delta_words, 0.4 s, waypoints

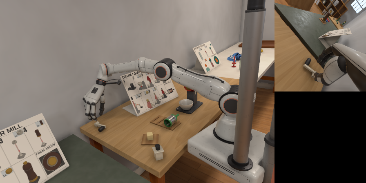R -318 573 1088, -13 99 8, -50 0 -87, 44, tips 22 34 176, 34 99 178, 9 99 178, -14 57 94, -30 55 85. Base. Camera 1480, -4 37 93, 99 11 0

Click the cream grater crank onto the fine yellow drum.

R left 3 down 48 away 1 tipaway 0 close 15t500507500i500490500m500490500r500500501l500500500 B500500500
